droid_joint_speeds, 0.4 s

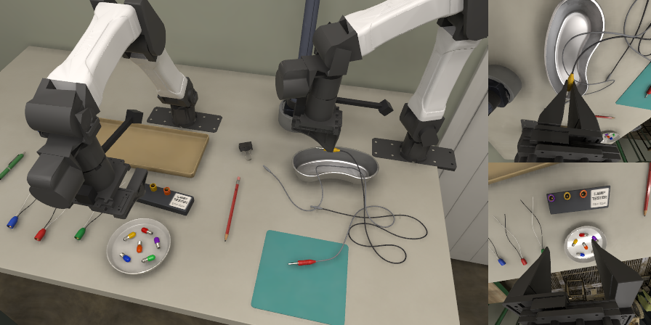R joints 0 30 69 86 89 1, 398 -295 116, -8 2 -100, 1 100 2, 75. L joints 66 -1 113 66 90 -22, 171 92 87, 1 -4 -100, 100 3 1, 9. Camera 807 43 705, -66 -16 -74, -22 98 -1

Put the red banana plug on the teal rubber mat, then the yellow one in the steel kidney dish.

[0.00, 0.00, 0.00, 0.00, 0.00, 0.00, 0.00, 0.03, 0.00, 0.27, -0.29, -0.01, 0.08, 1.00]
